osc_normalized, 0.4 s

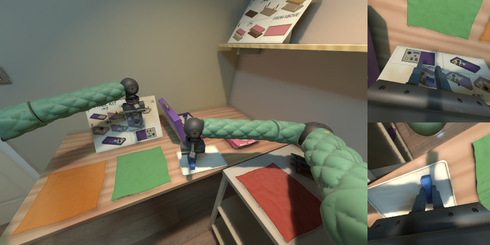R 564 -118 35, 0 0 -100, 1 100 0, 16. L 796 164 151, 0 0 -100, -18 98 0, 32. Base. Camera 151 -13 542, 83 -13 -54, -15 -99 0

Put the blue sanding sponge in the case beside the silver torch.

[0.173, -0.056, 0.249, 0.000, 0.003, 0.021, 0.73, 0.000, 0.000, 0.000, 0.000, 0.000, 0.000, 0.41, 0.000, 0.000, 0.000]
